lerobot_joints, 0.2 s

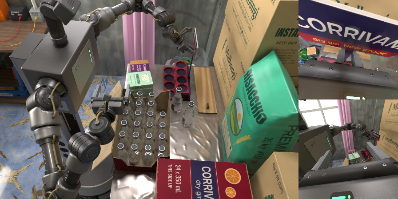R joints 44 55 -4 140 -44 37 -82, 328 -159 552, -11 99 -7, 99 12 11, 110. L joints 84 65 -87 108 -53 -39 -51, 633 445 295, 75 12 -66, 17 -99 0, 19. Torso joints 802. Base. Camera 585 -768 1279, -11 62 -78, 98 20 1
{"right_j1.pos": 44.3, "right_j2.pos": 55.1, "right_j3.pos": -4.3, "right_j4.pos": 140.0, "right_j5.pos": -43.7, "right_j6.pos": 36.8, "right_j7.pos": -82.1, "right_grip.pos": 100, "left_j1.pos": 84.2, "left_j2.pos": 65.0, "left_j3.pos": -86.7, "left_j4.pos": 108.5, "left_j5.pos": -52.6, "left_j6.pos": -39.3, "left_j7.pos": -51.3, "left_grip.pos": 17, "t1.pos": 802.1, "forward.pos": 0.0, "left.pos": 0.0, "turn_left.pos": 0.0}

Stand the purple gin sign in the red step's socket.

{"right_j1.pos": 44.2, "right_j2.pos": 55.2, "right_j3.pos": -4.3, "right_j4.pos": 140.0, "right_j5.pos": -43.6, "right_j6.pos": 36.8, "right_j7.pos": -82.2, "right_grip.pos": 100, "left_j1.pos": 83.5, "left_j2.pos": 64.9, "left_j3.pos": -87.0, "left_j4.pos": 108.5, "left_j5.pos": -51.9, "left_j6.pos": -40.2, "left_j7.pos": -51.8, "left_grip.pos": 0, "t1.pos": 802.2, "forward.pos": 0.0, "left.pos": 0.0, "turn_left.pos": 0.0}
